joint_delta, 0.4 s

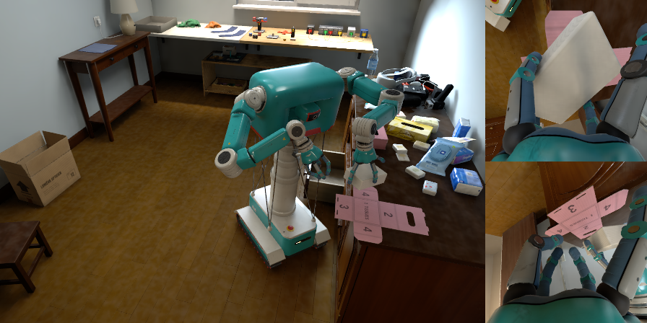R joints 47 48 -28 130 56 -90 9, 463 -158 150, 49 36 -79, 35 75 56, 17, tips 0 -15 123, 96 0 108, 0 16 123, -17 0 123. L joints 97 17 -72 69 81 -98 -18, 522 9 137, 14 17 -98, -4 99 16, 126, tips 0 98 105, 55 0 129, 0 -79 120, -49 0 129. Torso joints 317. Base. Camera 1216 -892 924, -73 37 -58, 45 89 0

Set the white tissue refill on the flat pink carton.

R500500500500500500500499t500501500i502500498m500499500r500500500 Lt500500500i492500501m500500500r507500501 B417500498
